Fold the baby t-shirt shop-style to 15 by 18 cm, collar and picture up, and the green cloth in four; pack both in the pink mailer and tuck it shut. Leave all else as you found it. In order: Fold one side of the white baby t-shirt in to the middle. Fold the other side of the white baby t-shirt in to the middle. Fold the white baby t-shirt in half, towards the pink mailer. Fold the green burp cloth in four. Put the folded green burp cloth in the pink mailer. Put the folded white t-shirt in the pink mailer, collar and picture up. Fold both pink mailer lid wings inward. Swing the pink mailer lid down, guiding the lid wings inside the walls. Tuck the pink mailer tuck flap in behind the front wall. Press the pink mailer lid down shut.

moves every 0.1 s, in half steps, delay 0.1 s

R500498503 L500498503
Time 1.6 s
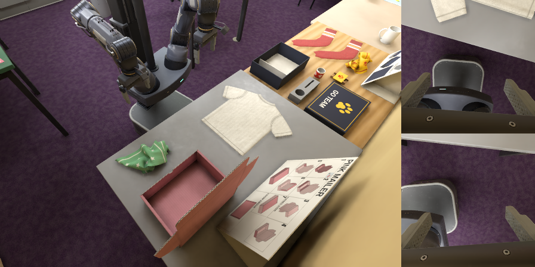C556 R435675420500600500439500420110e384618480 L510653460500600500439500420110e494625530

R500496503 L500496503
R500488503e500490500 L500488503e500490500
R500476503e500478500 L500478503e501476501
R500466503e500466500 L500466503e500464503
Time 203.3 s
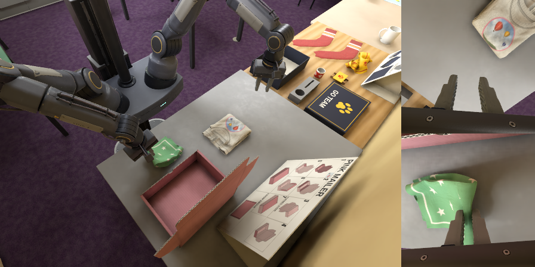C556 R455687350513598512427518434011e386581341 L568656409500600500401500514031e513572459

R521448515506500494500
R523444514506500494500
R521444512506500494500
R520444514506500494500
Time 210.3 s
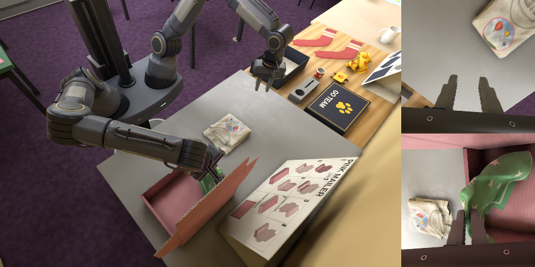C556 R515671329531591528433541438008e421606330 L568656409500600500401500514031e513572459

R476498482501500499500
R474500481e477512486
R474500481503500497500e477512486
R477502481
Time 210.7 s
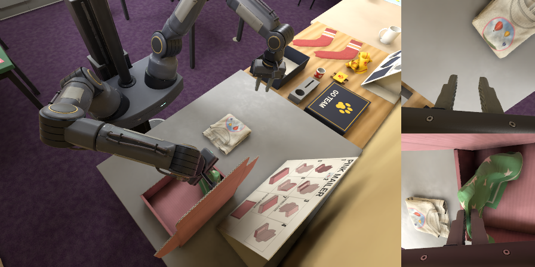C556 R511671325531591529433542439008e417606328 L568656409500600500401500514031e513572459

R476502479
R477502483501500499500
R476506482503500497500
R477508483503500497500
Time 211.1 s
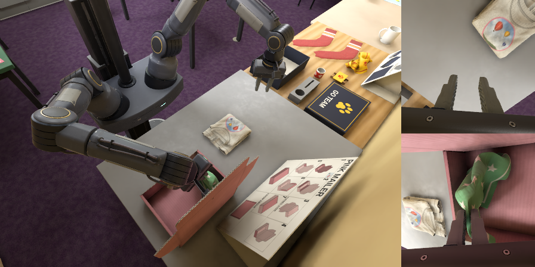C556 R506671321533590530434544439008e413607326 L568656409500600500401500514031e513572459

R479510482503500497500
R479510482
R479512482
R479514485
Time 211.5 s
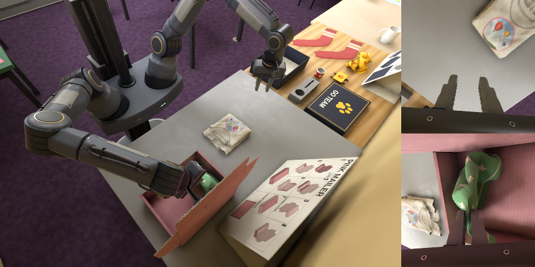C556 R503673318534589532435547440008e409609324 L568656409500600500401500514031e513572459

R479516485
R479518485
R481518485
R481520485
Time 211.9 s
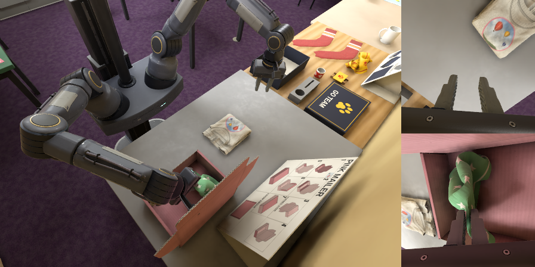C556 R498677313534588532435547440008e406610323 L568656409500600500401500514031e513572459

R481520485
R481520488
R481520488497500503500
R480522486494500506500
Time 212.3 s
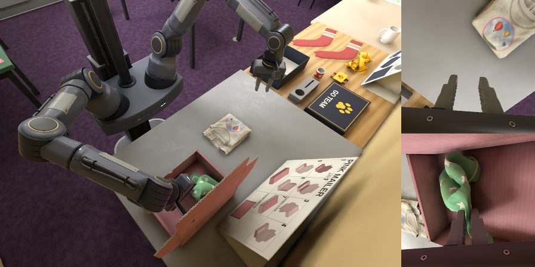C556 R495681310534588532435547440008e404612322 L568656409500600500401500514031e513572459

R483520486493500507500
R483522486493500507500e500510497
R483522486493500507500
R483522486493500507500
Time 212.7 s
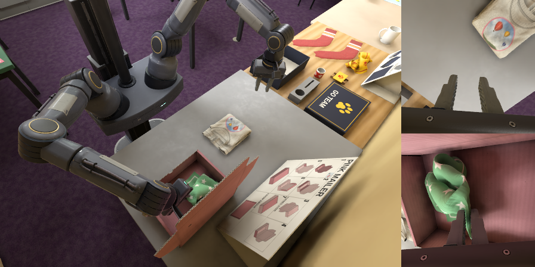C556 R492686307531591529433542439008e404613322 L568656409500600500401500514031e513572459

R484522487493500507500
R486522489493500507500
R484522490493500507500
R484522490492500509500
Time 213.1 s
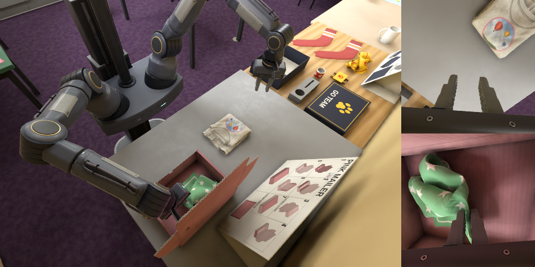C556 R488691304526594524431535437008e404614321 L568656409500600500401500514031e513572459

R486522492492500509500
R487524490492500509500
R487522490492500509500
R489518492492500509500
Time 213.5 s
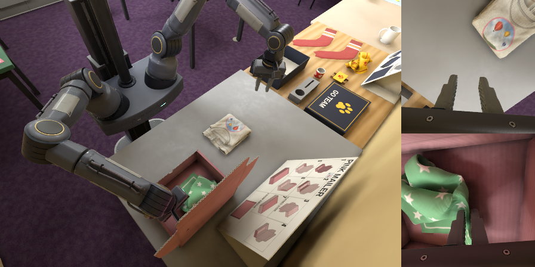C556 R485696302520596518429527435008e406614322 L568656409500600500401500514031e513572459

R491512494492500509500
R494508497492500509500
hold
R497500500
